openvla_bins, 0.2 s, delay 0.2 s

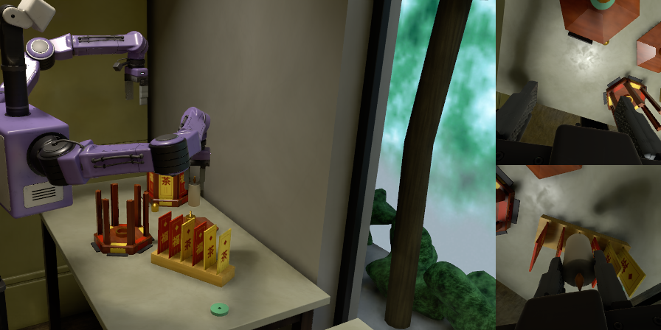R -171 65 1710, -5 95 32, 100 3 4, 37. L -428 -254 2053, -6 95 32, 66 28 -70, 94. Base. Camera 885, 5 -94 -32

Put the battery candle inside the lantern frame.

92 119 138 128 128 128 92 128 128 128 128 128 128 255 128 128 128
